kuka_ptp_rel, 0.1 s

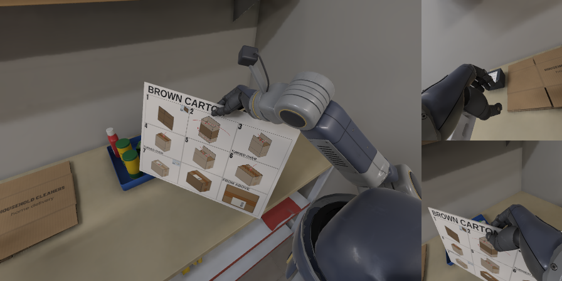R joints 81 76 -48 128 62 -85 97, 459 -293 384, 59 48 -65, 66 -75 5, 0, tips 17 45 122, 18 58 125, 4 55 124, -12 51 121, -27 53 109. L joints 71 53 -41 85 47 -66 2, 557 519 227, 37 -4 -93, -88 -32 -34, 40, tips 15 -20 124, 21 -74 125, 4 -74 125, -12 -75 122, -27 -77 109. Torso joints 625. Base. Head -33 39. Camera 104 -47 646, 65 -42 -64, -55 -84 0

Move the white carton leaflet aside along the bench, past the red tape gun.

R: PTP_REL {A1 0.85, A2 0.90, A3 0.24, A4 -2.14, A5 -1.09, A6 -0.17, A7 0.10}
L: PTP_REL {A1 -0.03, A2 0.21, A3 0.07, A4 0.02, A5 0.07, A6 -0.17, A7 0.11}
L: GRIP(39.6)
SET_torso({t1 -1.6})
